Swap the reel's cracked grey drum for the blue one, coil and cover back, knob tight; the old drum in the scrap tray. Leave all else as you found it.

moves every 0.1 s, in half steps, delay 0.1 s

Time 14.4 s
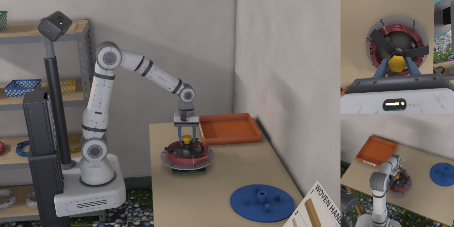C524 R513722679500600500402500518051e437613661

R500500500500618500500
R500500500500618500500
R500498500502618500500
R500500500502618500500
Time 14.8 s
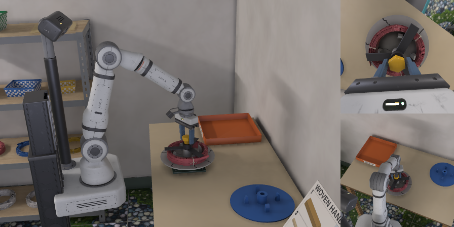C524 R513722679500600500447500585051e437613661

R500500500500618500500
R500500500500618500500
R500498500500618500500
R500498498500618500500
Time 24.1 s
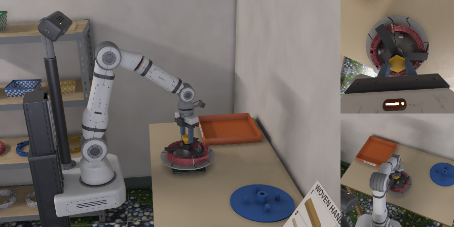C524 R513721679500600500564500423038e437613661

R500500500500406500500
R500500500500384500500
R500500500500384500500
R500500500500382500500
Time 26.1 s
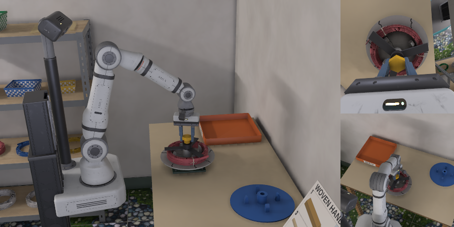C524 R513721679499600500400499506038e437613661

R500500500500382500500
R500500500500382500500
R500500500500384500500
R500500500500398500500
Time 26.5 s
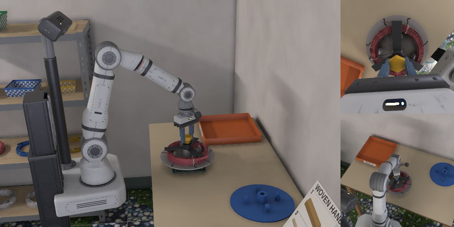C524 R513721679500600500429500430038e437613661

R500500500500416500513
R500500500500450500500
hold
hold
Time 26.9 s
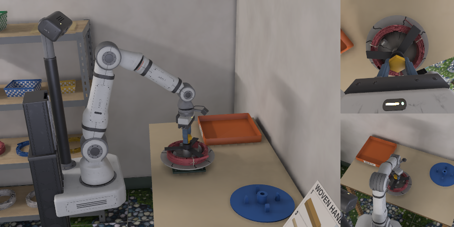C524 R513721679500600500470500405044e437613661

hold
hold
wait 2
R500498500502546500500
R500498500502592500500
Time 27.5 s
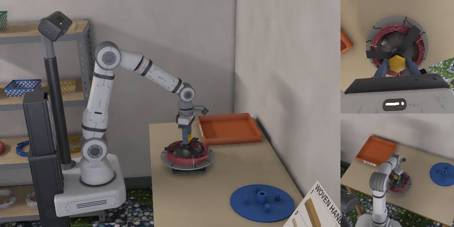C524 R513721679500600500470500405051e437613661

R500500500500616500500
R500500500500618500500
R500500500500618500500
R498500500500618500500
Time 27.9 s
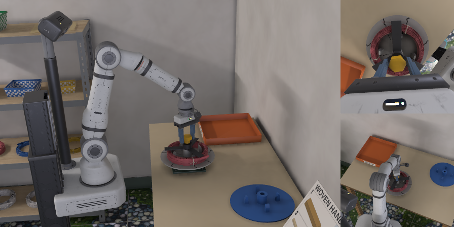C524 R513721679500600500415500448051e436613661

R498500500500618502500
R500500500500618502500
R502500500500618500500
R500500500500618500500
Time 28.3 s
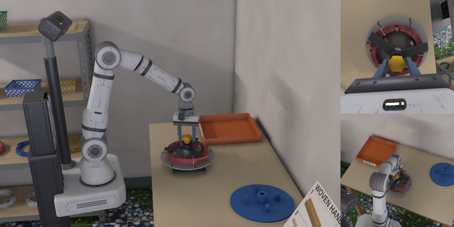C524 R513721679499600500404499529051e436613661

R500500500500618500500
R500498500500618500500
R500500500500616500500
R498500500502616500500
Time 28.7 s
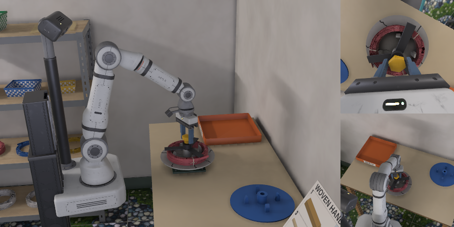C524 R513721679500600500457500590051e437613661

R500500500502618500500
R500498500500618500500
R500500500500618500500
R500500500500618500500
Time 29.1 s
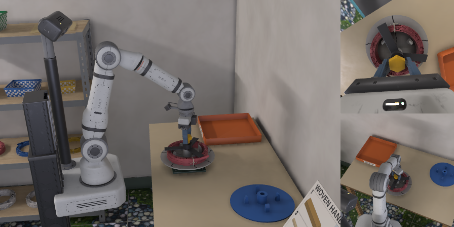C524 R513721679500600500537500593051e436613661

R500500500500618500500
R500500500500618500500
R500500500502618500500
R500500500502618500500
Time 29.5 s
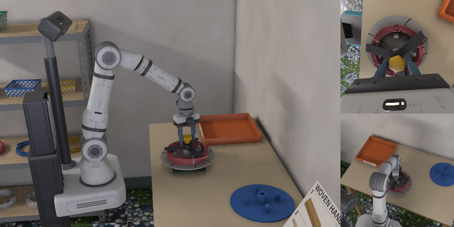C524 R513721679500600500594500535051e436613661

R500498500500618500500
R500498500500614500500
R500500500500600500500
R500500500500578500500
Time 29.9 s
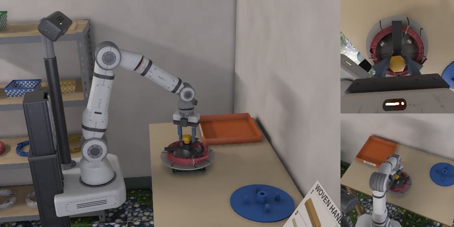C524 R513721679500600500589500455051e436613661

R500500500500544500500
R500500500500516500500
hold
R500500500500500500460
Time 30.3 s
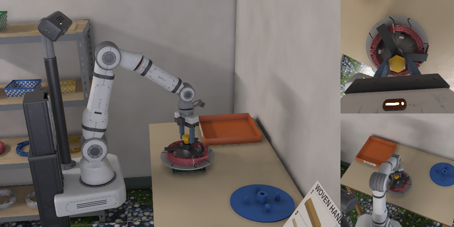C524 R513721679500600500567500425051e436613661

R500498500500500500460
R498498500500500500460
R500500500500500500460
R500500500500500500490
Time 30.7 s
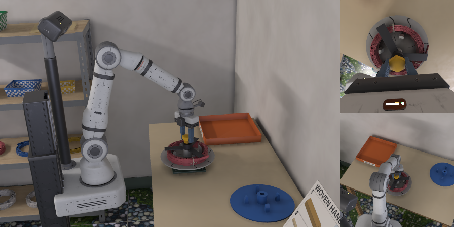C524 R513721679500600500566500425039e436613661

R500500500500500500490
R500500500500500500490
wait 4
R500500500500454500500
R500500500500406500500
R500500500500384500500
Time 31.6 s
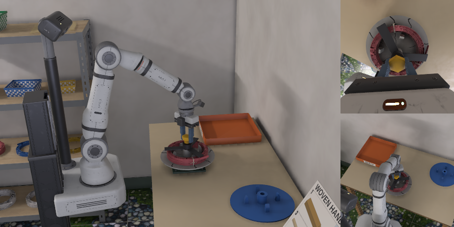C524 R513721679500600500574500433038e436613661

R500500500500382500500
R500500500500382500500
R500500500500382500500
R500500500500382500500
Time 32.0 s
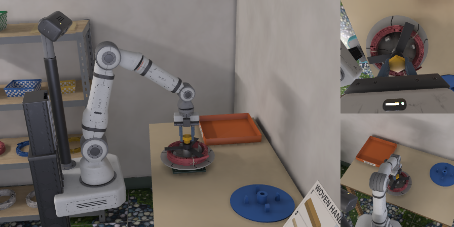C524 R513721679500600500600500509038e436613661

R500500500500382500500
R500500500500382500500
R500500500500382500500
R500500500500382500500
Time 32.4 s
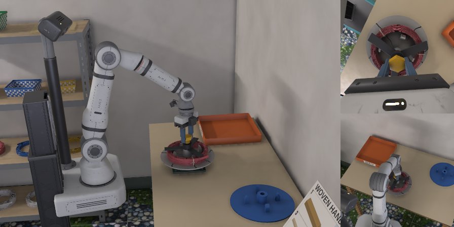C524 R513721679499600500560500580038e436613661

R500500500500382500500
R500500500500382498500
R500500500500382498500
R500500500500382500500
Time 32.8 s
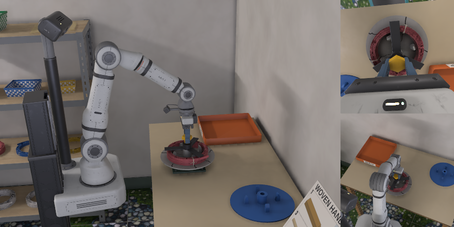C524 R513721679499600500482500598038e436613661

R500500500500382500500
R500500500500382498500
R500500500500382498500
R500500500500382498500
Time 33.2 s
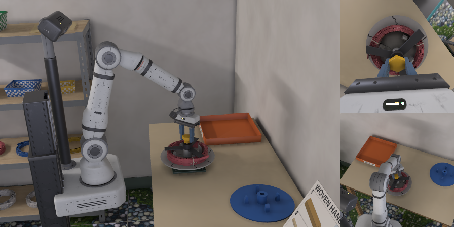C524 R513721679499600500415499552038e436613661

R500500500500382498500
R500500500500382498500
R500500500500382498500
R500500500500382498500
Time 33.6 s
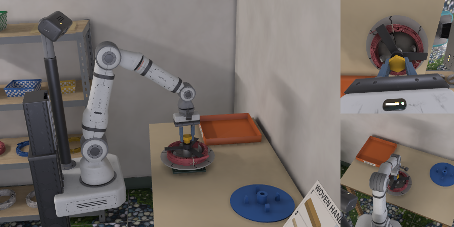C524 R513721679499600500404499472038e436613661

R500500500500384498500
R500500500500400500500
R500500500500422500513
R500500500500456500500
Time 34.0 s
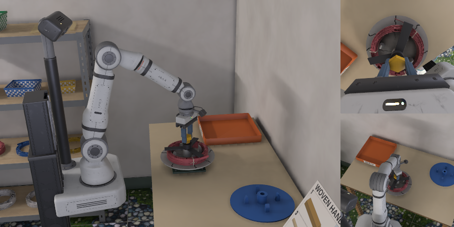C524 R513721679499600500452499412038e436613661

R500500500502482498500
hold
R500498500500500500500
hold
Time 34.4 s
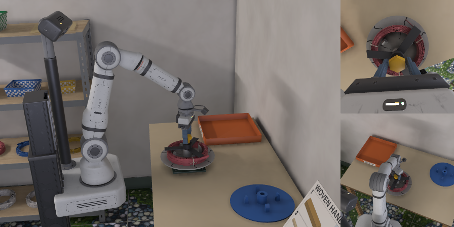C524 R513721679500600501471501404051e436613661

R500500500
hold
hold
R500500500500548500500
R500500500500594500500
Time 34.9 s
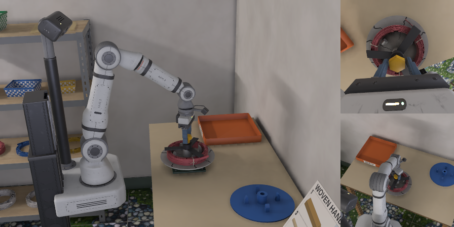C524 R513721679500600500471500404051e436613661

R500500500500616500500
R500500500500616500500
R500500500500618500500
R500500500500618500500
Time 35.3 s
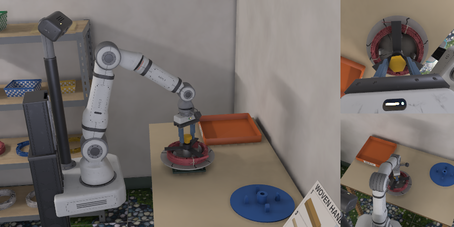C524 R513721679500600500415500448051e436613661

R500500500500618500500
R500500500500618500500
R498500500502618500500
R498500500502618500500
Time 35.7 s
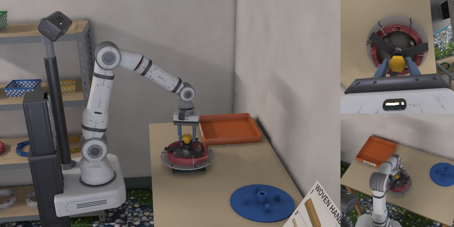C524 R513721679500600500404500528051e436613661

R500498500500618500500
R500500500500618502500
R500500500500618502500
R500500500500618500500
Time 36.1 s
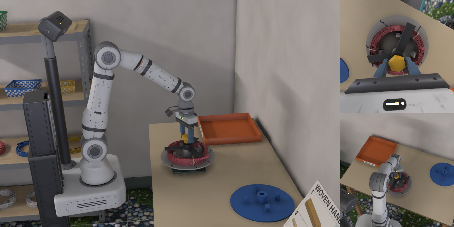C524 R513721679500600500457500590051e436613661

R500500500500616500500
R500500500500616500500
R500500500500618500500
R500500500500618500500
